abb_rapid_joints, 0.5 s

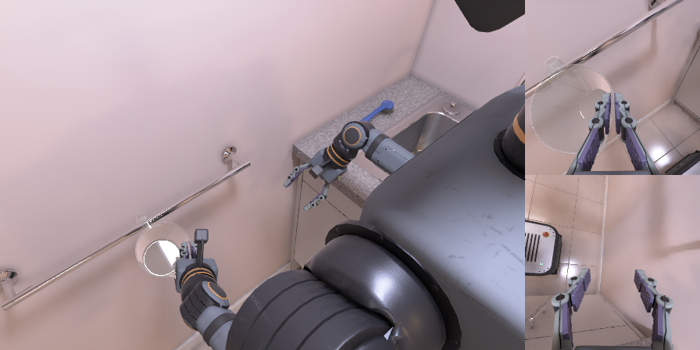R joints -7 15 100 45 -75 -99, 454 -172 52, 28 50 -82, 94 4 34, 70. L joints -25 -1 111 29 -33 125, 477 150 88, 81 -27 -53, -46 -84 -27, 5. Torso joints 931. Camera 33 291 826, 52 -42 -75, -63 -77 -1
T_ROB_R: MoveAbsJ [-6.7,14.6,99.6,44.9,-74.9,-98.7], vmax, fine, tool0;
T_ROB_R: g_MoveTo 70.1;
T_ROB_L: MoveAbsJ [-24.8,-1.5,110.8,29.1,-32.9,124.7], vmax, fine, tool0;
T_ROB_L: g_MoveTo 4.9;
Set_torso [931.3];

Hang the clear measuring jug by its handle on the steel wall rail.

T_ROB_L: MoveAbsJ [-24.5,-1.4,99.9,60.5,-17.3,90.2], vmax, fine, tool0;
T_ROB_L: g_MoveTo 0.3;
